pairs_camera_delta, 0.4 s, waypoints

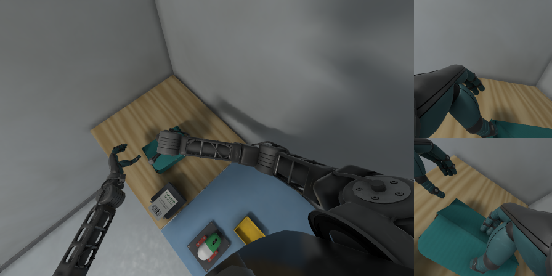R -175 47 730, 10 48 87, -59 -68 44, 58, tips 15 10 124, 21 83 126, 4 84 125, -12 84 121. L -357 65 751, 38 -40 83, 80 60 -7, 70, tips 15 -4 124, 21 -89 125, 4 -89 125, -13 -90 121. Base. Camera 855, 0 -36 -93

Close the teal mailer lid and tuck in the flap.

R: position x=+0 y=+0 z=+0 grip=-1 thumb thumb_x=+0 thumb_y=+2 thumb_z=+1 middle middle_x=+0 middle_y=+0 middle_z=+0 ring ring_x=+0 ring_y=+0 ring_z=+0 | L: position x=+0 y=-73 z=+43 rotation rx=-6.2 ry=+6.7 rz=+14.3 grip=-1 thumb thumb_x=+0 thumb_y=+0 thumb_z=+0 index index_x=+0 index_y=+0 index_z=+0 middle middle_x=+0 middle_y=+0 middle_z=+0 | base forward=+0 left=+0 turn_left=+0.0
